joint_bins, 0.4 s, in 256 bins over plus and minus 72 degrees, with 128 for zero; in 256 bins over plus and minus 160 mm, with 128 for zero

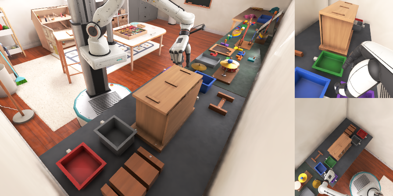R joints -44 37 79 -69 87 120, 661 336 139, 38 10 -92, 21 -98 -3, 30, tips 21 31 177, 21 102 178, 9 61 105, -14 57 94, -30 55 85. Torso joints 416. Base. Camera 1220 -412 632, -58 48 -66, 59 81 6

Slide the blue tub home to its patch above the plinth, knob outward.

122 146 102 126 145 116 56 128 128 128 128 128 128 128 128 128 128 128 128 128 128 128 128 128 128 128
